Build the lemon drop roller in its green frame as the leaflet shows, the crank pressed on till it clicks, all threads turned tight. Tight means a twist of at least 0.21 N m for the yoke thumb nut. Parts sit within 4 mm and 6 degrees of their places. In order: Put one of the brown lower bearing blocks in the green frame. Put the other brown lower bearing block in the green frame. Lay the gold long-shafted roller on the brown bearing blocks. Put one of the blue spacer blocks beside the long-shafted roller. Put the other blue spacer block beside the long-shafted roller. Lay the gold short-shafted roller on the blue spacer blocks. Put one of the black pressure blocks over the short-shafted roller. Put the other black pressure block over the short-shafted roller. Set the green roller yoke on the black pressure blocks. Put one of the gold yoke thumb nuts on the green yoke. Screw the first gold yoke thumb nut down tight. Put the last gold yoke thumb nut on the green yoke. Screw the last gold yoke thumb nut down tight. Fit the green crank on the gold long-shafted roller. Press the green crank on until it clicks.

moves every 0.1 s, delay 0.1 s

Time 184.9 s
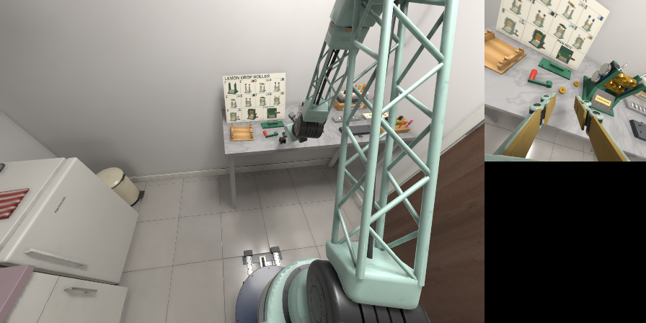C550 R569662443502566575594473522050e567489369

R493509493504497518500
R495507494503498515500
R497505496502498512500
R498504498501498508500
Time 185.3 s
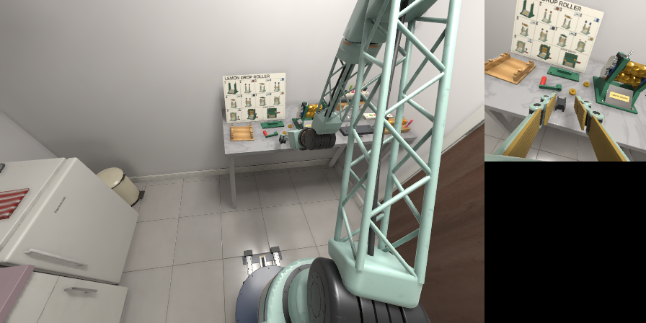C550 R565665441487561578597492522050e576495372

R500503499501499505500
hold
R501500500500499501500
hold
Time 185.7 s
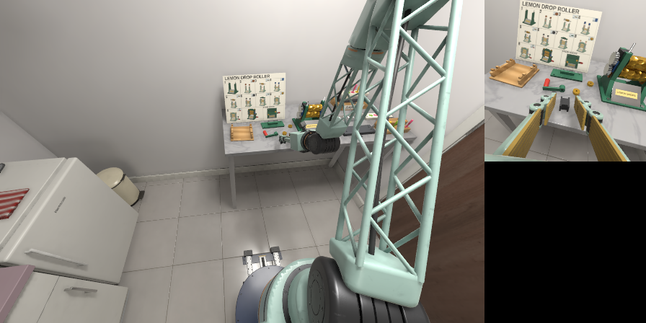C550 R564666440481559579597500524050e581498374

hold
hold
R500504502
R500508505
